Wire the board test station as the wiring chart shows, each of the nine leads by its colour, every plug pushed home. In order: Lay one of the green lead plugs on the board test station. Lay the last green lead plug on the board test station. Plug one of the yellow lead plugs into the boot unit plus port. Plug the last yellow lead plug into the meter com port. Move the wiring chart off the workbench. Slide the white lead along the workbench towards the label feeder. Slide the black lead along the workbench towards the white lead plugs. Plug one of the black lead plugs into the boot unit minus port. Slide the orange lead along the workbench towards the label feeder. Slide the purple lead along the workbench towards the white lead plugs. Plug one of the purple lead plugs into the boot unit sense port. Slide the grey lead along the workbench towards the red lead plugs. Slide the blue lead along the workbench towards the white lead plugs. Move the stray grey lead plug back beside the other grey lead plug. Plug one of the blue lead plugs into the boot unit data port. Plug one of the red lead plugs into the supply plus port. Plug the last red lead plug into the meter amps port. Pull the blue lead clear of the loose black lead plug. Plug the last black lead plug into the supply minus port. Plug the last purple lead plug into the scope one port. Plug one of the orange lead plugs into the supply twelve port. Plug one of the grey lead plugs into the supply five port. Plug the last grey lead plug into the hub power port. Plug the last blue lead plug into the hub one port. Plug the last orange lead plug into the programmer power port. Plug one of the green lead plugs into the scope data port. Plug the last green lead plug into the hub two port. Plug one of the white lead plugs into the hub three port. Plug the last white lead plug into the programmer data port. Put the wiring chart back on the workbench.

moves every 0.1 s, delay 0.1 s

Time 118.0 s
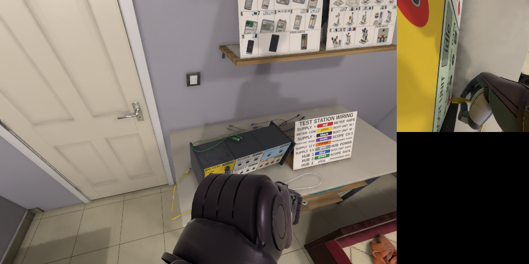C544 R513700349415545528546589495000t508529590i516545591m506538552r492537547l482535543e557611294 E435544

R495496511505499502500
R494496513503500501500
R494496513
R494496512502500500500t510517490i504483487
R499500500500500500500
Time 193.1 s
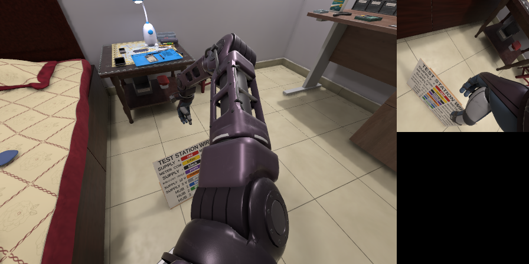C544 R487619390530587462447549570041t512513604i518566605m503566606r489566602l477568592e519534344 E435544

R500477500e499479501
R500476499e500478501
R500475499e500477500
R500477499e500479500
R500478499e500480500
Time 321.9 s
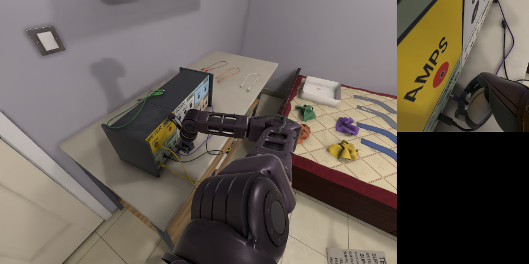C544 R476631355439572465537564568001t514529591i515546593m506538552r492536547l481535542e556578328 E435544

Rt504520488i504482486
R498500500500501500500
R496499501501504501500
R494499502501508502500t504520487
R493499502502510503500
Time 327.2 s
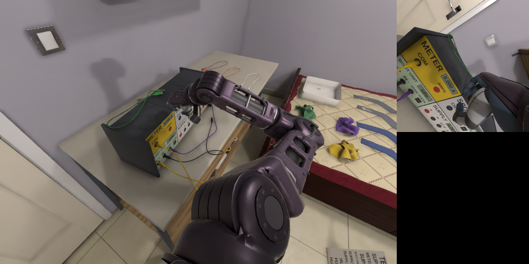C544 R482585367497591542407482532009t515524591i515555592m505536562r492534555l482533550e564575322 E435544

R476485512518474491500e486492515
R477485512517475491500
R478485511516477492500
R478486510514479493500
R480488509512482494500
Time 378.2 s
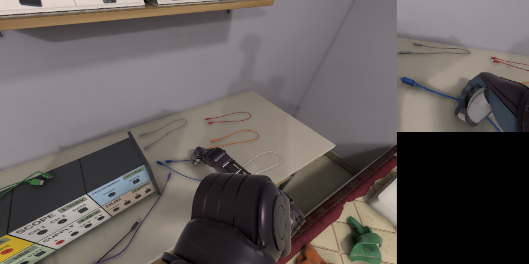C544 R496659367453588500499500600000t515531590i517542591m506537556r492535550l482534545e557612290 E435544

R500500500
Rr500501499
Ri500497498
R499500500t500503498i500498498
R499499500t499499499i499504500m500500503r500499502l500500501
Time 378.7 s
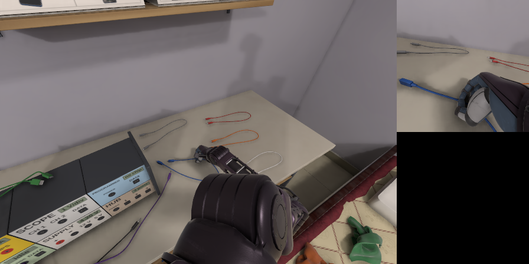C544 R497658367453588500499500600000t515532591i517542591m506537556r492535550l482534545e558612290 E435544

R499496500t499494500i498511500m500500505r500498503l500499503
R499491499t499492501i498512501m500500505r500499502l500500503
R499483499t500493501m500500504r500500502
R498474499r500500502l500500501
R499474500r500499502l500500501
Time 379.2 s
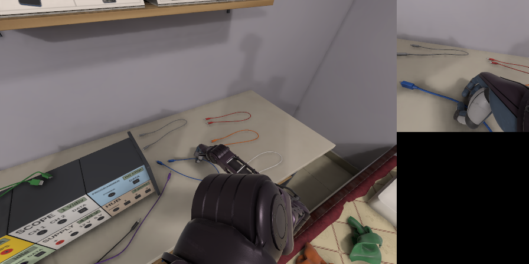C544 R497655367453588500499500600007t514525591i515553592m506536561r492534552l482534548e558611290 E435544

R499485499r500500502
Rr500500502l501499501
Rl501499501
hold
B499501500
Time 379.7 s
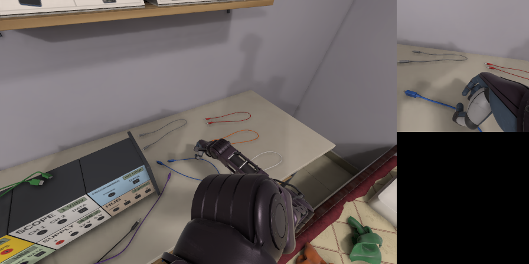C544 R497649367453588500499500600009t515524591i515555592m506536562r492534556l482533550e560610291 E435544

B493505504
B483512510
R500498498 B470520518
B459526523
B453531527
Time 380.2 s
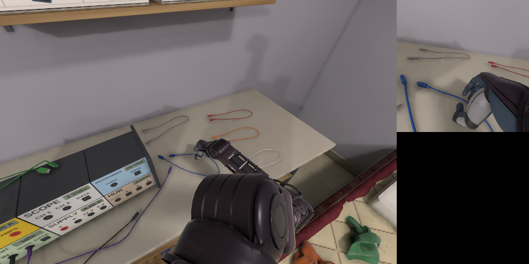C544 R497649367453588499499500600009t515524591i515555592m506536562r492534556l482533550e561610290 E435544

B450532529
B452531528
B457528525
B465523520
B476516514
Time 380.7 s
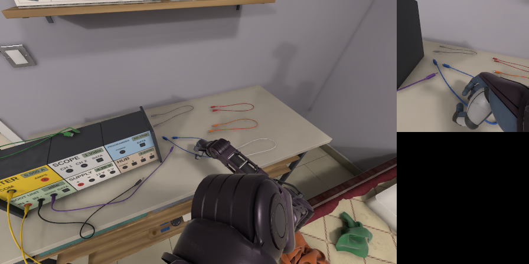C544 R496648368453588500499500600009t515524591i515555592m506536562r492534556l482533550e559610292 E435545

B489507506
hold
hold
hold
hold
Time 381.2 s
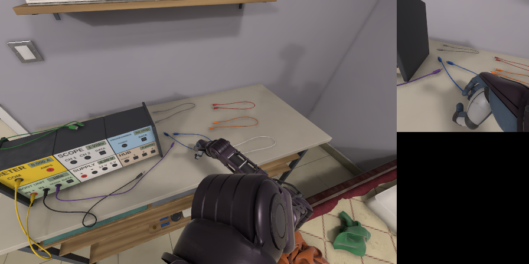C544 R497649367453588499499500600009t515524591i515555592m506536562r492534556l482533550e560610291 E435544

hold
hold
hold
hold
hold
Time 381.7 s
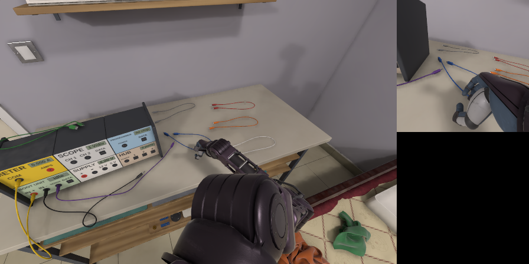C544 R497649367453588500499500600009t515524591i515555592m506536562r492534556l482533550e560610291 E435544

R490494518500500501500i500501500
R482489536500500502500
R476486549500500503500
R476486550500501503500
R476486549501501503500
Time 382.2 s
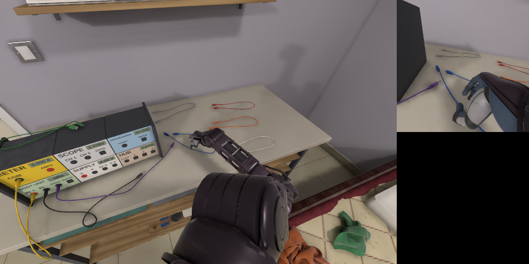C544 R490645381450587499499500600010t515524591i515555592m506536562r492534556l482533550e555608302 E435544

R476487547501501503500
R476493548t500499500
R478500546500501502500
R485514532
R492525515501501501500
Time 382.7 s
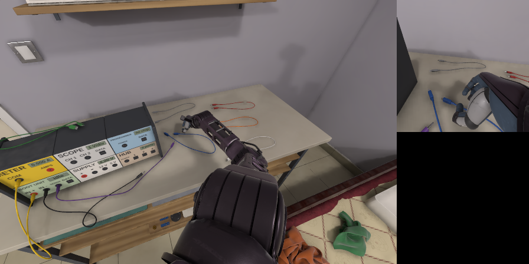C544 R478643406446584500500501600011t515523591i515555592m506536562r492534556l482533550e536602323 E435544

R497522502
hold
R500502498500500500500
hold
hold
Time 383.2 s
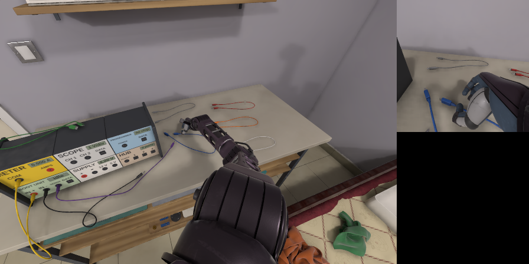C544 R478649407446584500500500600011t515523591i515555592m506536562r492534556l482533550e533603324 E435544

hold
R488504500500499500500
R479510502
R478515502500499500500
R486516501
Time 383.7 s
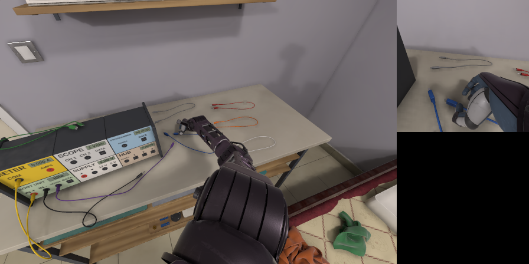C544 R472652408446584499499500600011t515523591i515555592m506536562r492534556l482533550e526604325 E435544

R494514499
R498512498
R500508498
hold
hold
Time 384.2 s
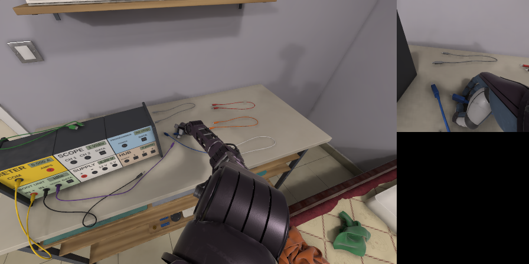C544 R470658408446584499499500600011t515523591i515555592m506536562r492534556l482533550e522605325 E435544

hold
hold
hold
R500498499
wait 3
Rt500505500i500495500
hold
Ri501495500
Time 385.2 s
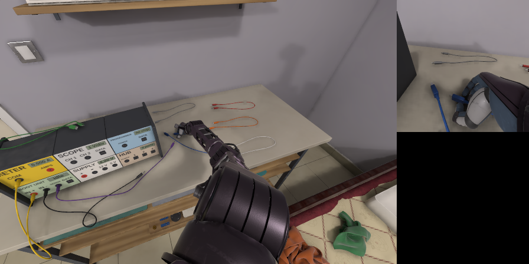C544 R471657408446584499499500600008t515525591i515553592m506536562r492534556l482533550e523605325 E435544

Rt500502500i501494500
Ri501494500
Rt500497500i501494500
Rt500498499
Rt501507496i501494495m500500499r500500499l500500499
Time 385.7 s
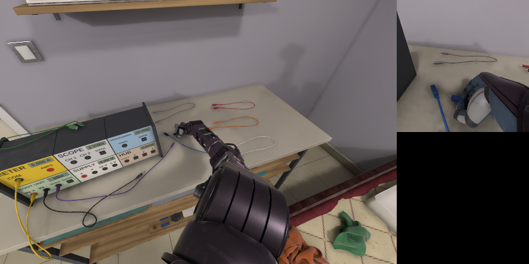C544 R471657408446584499499500600003t515526591i516545592m506536562r492534556l482533550e523605325 E435544

Rt502516492i502489491m500500497r500500497l500500498
Rt503521489i504484487
Rm500500497l501500498
Ri504483487m500500497r500500498l501501498
Rr500500498
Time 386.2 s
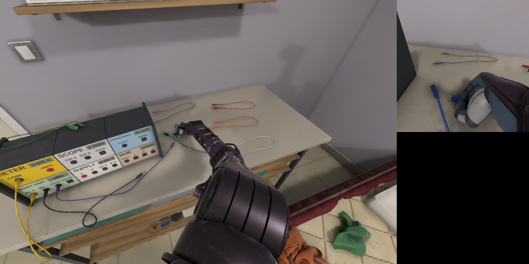C544 R471657408446584499499500600000t515529590i516545592m506537558r492533553l483533547e523605325 E435544

Rm500500497r500500498l500500498
hold
R500496497m500500497r500500498l500500498
R501482492495503500500
R504468484489508500500
R508469471481513501500m500501498r500501498l500501499
R511479458475518502500
